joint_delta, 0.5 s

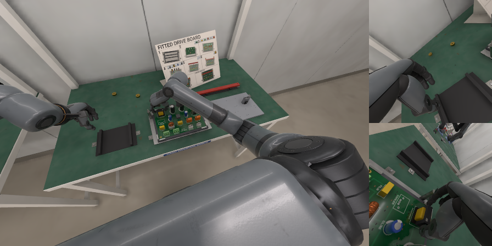R joints 28 29 -31 102 54 -71 -36, 582 -59 49, 20 -2 -98, 23 97 3, 29, tips 17 15 123, 26 77 125, 6 43 71, -13 42 62. L joints 67 91 -72 117 -113 51 -129, 527 229 149, 0 0 -100, -100 6 0, 35, tips 17 -21 124, 26 -72 125, 6 -72 125, -13 -40 66. Torso joints 649. Base. Head -21 56. Camera 116 -26 579, 52 -20 -83, -36 -93 0

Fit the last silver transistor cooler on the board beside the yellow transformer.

R460571598575580435470493t500504500i500496500m500501504r500499505 L501501501500501501499500t500499500i500501500m500501500r500500500 T499 B500500500 E500500
